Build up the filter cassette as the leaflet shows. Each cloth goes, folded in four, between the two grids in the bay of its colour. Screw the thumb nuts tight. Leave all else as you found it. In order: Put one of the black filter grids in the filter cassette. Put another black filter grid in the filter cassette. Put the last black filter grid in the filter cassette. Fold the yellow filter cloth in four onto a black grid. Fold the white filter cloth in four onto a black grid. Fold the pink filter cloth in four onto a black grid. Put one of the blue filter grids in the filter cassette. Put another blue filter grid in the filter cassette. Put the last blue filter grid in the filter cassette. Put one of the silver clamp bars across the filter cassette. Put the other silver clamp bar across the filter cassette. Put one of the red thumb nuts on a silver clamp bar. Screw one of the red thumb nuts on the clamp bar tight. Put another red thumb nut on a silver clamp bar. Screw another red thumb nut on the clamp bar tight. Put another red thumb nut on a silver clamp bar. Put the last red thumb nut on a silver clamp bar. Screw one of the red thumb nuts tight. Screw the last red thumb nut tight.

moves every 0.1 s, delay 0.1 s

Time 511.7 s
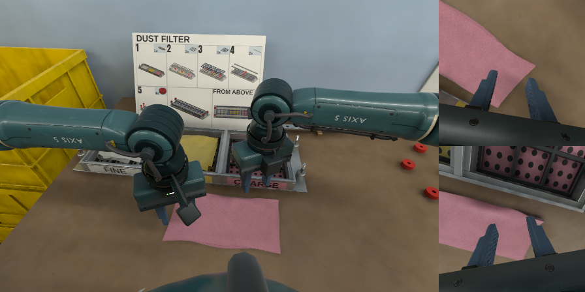C543 R522599329500600500596500529042e592540303 L483600309500600500402500478042e408544313 E506543

R482506500500518500500 L519506494500516500500e519501510
R480507500500518500500 L523507494500515500500e525499512
R479508500500518500500 L527507494500515500500e529503512
R480510500500517500500 L527510495500515500500e529508510
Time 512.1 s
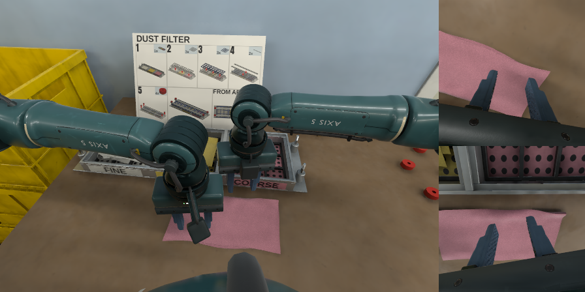C543 R513602329500600500600500502042e584542306 L492602307500600500400500501042e418544318 E506543

R482511500500516500500 L524511496500514499500e525507507
R484515499500512500500 L518516497500510499500
R487515499500507500500 L512516499500505500500
R492514500 L507514500
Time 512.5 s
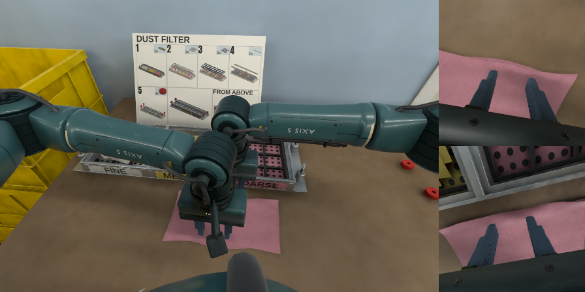C543 R507608329500600500599500485042e578545308 L500609305500600500401500516042e427548320 E506543

R496511500 L504510501
R498506500 L502506500500500499500
hold
hold
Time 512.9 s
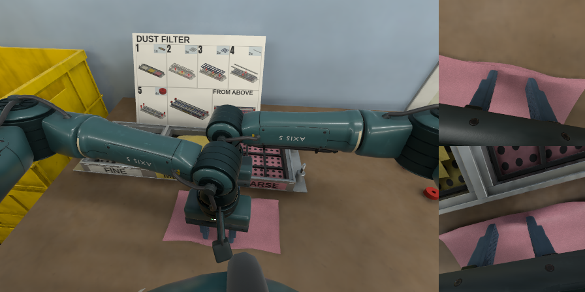C543 R505611329500600500599500484042e576547308 L501612306500600500401501516042e428550320 E506543

hold
R501501500 L500501500
R501503500 L499503500
R502505500 L499504500
R502505500 L499505501
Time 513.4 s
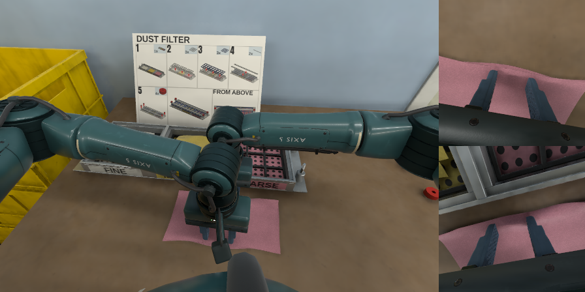C543 R506612329500600500599500485042e577548308 L501613306501600500401501516042e427550320 E506543

R502504500 L500504501
hold
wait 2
L500501500
R500502500 L500502500
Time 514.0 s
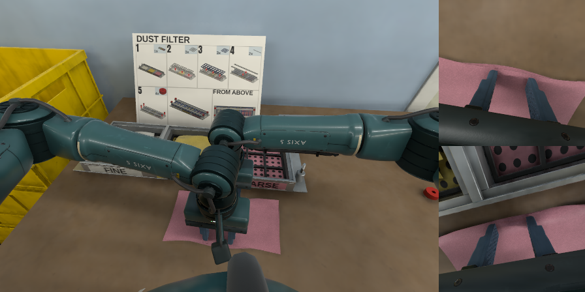C543 R506613329500600500599500485042e577548308 L501614306501600500401501516042e427551320 E506543

R500503500 L500503500
R500504499 L500503500
R500503500 L500503500500500500497
R500504500 L500503500500500500509
